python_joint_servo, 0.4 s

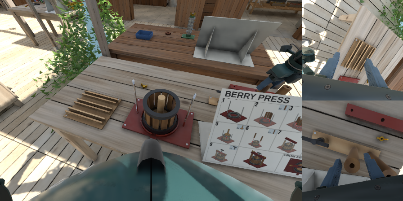R joints 104 67 -115 71 -79 69 -10, 522 -511 167, 20 4 -98, 19 -98 0, 50. L joints 108 103 -83 122 93 -94 -73, 335 460 302, 34 0 -94, 94 -3 34, 56. Torso joints 376. Base. Head 0 49. Camera 108 0 542, 66 0 -75, 0 -100 0
right.servo_j([1.823, 1.178, -2.014, 1.243, -1.377, 1.200, -0.173])
right.gripper.move(0.050)
left.servo_j([1.893, 1.804, -1.455, 2.126, 1.620, -1.645, -1.279])
left.gripper.move(0.056)
torso.move(0.376)
base.move(0.000, 0.000, 0.000)
head.move(0.000, 0.848)

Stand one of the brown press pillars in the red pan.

right.gripper.move(0.001)
